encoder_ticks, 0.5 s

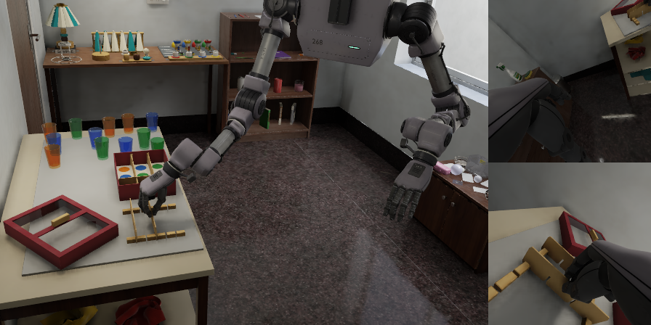R joints 18 4 53 -30 -41 54, 573 -378 53, 6 -6 -100, 80 -59 8, 0, tips 15 43 124, 21 56 125, 5 53 125, -11 40 60, -27 37 54. L joints -26 28 130 24 -63 2, 349 320 193, 0 0 -100, -96 28 0, 96, tips 15 12 123, 26 -105 124, 5 -106 125, -16 -106 122, -40 -102 103. Torso joints 603. Base. Camera 1550 394 862, -81 -38 -45, -45 89 6
2257,2098,2656,1702,1580,2658,0,15,43,124,21,56,125,5,53,125,-11,40,60,-27,37,54,1754,2372,3525,2327,1334,2073,96,15,12,123,26,-105,124,5,-106,125,-16,-106,122,-40,-102,103,603,0,0,2048

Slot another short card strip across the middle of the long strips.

2228,2104,2826,1760,1447,2588,1,21,78,103,19,37,116,5,35,114,-11,41,57,-27,39,51,1755,2371,3525,2326,1333,2073,96,15,12,123,26,-105,124,5,-106,125,-16,-106,122,-40,-102,103,603,0,0,2048
